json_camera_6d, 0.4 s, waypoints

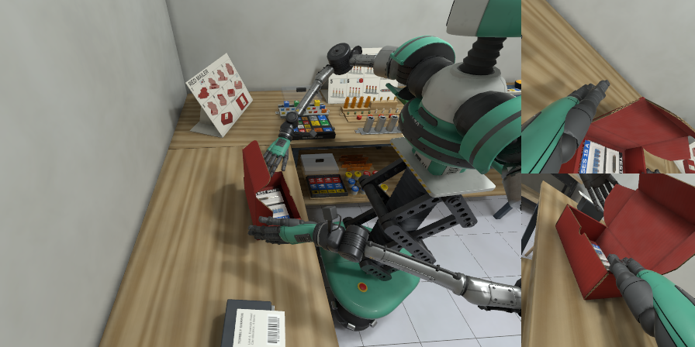R 70 -8 997, -14 89 44, -46 33 -82, 25, tips 56 104 74, 26 143 97, 5 144 111, -17 139 104, -40 123 86. L 55 100 692, -29 -51 81, 87 -49 1, 30, tips 57 -104 74, 27 -143 97, 5 -153 102, -17 -146 97, -40 -123 85. Base. Camera 713, -1 -72 -69
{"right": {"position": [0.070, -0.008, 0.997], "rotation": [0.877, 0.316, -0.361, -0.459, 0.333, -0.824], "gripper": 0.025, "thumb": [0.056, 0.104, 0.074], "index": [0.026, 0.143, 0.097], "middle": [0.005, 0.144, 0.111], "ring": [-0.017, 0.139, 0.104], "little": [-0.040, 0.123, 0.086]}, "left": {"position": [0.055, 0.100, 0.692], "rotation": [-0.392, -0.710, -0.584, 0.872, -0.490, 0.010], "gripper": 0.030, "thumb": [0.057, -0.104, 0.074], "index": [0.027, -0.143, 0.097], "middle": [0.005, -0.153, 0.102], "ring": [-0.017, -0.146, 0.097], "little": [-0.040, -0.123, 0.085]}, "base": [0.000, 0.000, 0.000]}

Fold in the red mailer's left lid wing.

{"right": {"position": [0.072, -0.060, 1.018], "rotation": [0.842, 0.278, -0.462, -0.534, 0.310, -0.787], "gripper": 0.022, "thumb": [0.056, 0.104, 0.074], "index": [0.026, 0.143, 0.097], "middle": [0.001, 0.138, 0.115], "ring": [-0.017, 0.144, 0.097], "little": [-0.040, 0.122, 0.086]}, "left": {"position": [0.044, 0.098, 0.693], "rotation": [-0.398, -0.710, -0.580, 0.867, -0.498, 0.015], "gripper": 0.030, "thumb": [0.055, -0.104, 0.074], "index": [0.027, -0.143, 0.097], "middle": [0.005, -0.153, 0.102], "ring": [-0.017, -0.147, 0.096], "little": [-0.040, -0.123, 0.084]}, "base": [0.000, 0.000, 0.000]}
